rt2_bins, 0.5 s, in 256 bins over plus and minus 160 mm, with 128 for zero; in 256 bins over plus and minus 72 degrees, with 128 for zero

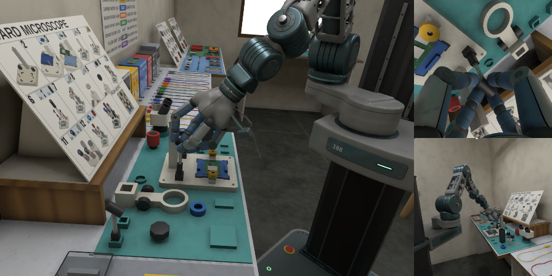R 467 -269 901, 41 -43 -80, 58 -56 59, 25, tips 0 -21 157, 22 0 157, 0 23 157, -10 0 157. Base. Camera 868 204 1215, -64 -63 -43, -72 69 7

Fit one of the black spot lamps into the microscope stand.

0 128 128 116 128 128 128 240 128 128 128 128 128 128 128 128 128 128 128 128 128 128 128
